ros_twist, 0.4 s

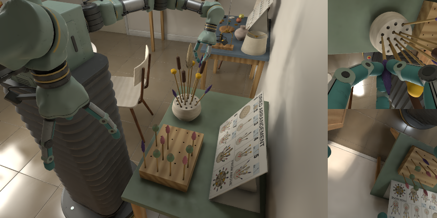R 432 -281 498, 0 0 -100, 0 100 0, 142, tips 0 -82 147, 71 41 147, -71 41 147. L 452 513 281, -7 -40 -91, 72 -66 23, 6, tips 0 15 146, 6 -3 145, -11 -6 145. Base. Camera 761 -485 862, -36 66 -66, 89 45 -4

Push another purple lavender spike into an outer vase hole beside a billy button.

right_twist: {linear: {x: 0.000, y: 0.000, z: 0.000}, angular: {x: 0.00, y: 0.00, z: 0.00}}
right_gripper: {position: 0.142}
right_thumb: {thumb_x: 0.000, thumb_y: 0.000, thumb_z: 0.000}
right_index: {index_x: 0.000, index_y: 0.000, index_z: 0.000}
right_middle: {middle_x: 0.000, middle_y: 0.000, middle_z: 0.000}
left_twist: {linear: {x: 0.011, y: -0.006, z: -0.016}, angular: {x: 0.00, y: 0.00, z: 0.00}}
left_gripper: {position: 0.000}
left_thumb: {thumb_x: 0.000, thumb_y: 0.000, thumb_z: 0.000}
left_index: {index_x: 0.000, index_y: 0.000, index_z: 0.000}
left_middle: {middle_x: 0.000, middle_y: 0.000, middle_z: 0.000}
cmd_vel: {linear: {x: 0.000, y: 0.000}, angular: {z: 0.000}}
